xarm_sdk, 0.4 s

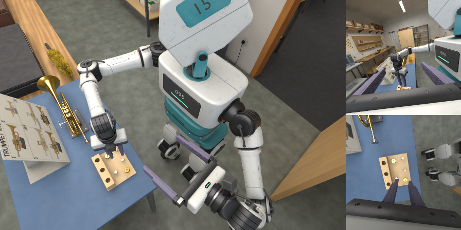R 438 -72 165, 0 -1 -100, -91 41 0, 35. L 358 157 450, 10 -99 -13, -99 -9 -6, 128. Base. Camera 508 326 995, -40 -39 -83, -74 67 4
right.set_servo_cartesian([438.5, -72.3, 164.6, -179.9, -0.5, -114.1])
right.set_gripper_position(230)
left.set_servo_cartesian([357.8, 157.0, 450.0, -154.4, -81.5, -110.2])
left.set_gripper_position(850)
base.move(0.0, 0.0, 0.0)

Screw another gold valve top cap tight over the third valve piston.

right.set_servo_cartesian([434.0, -41.1, 83.2, -180.0, -0.1, -114.1])
left.set_servo_cartesian([357.8, 157.0, 450.1, -154.3, -81.5, -110.3])
base.move(-0.1, -0.1, 0.0)
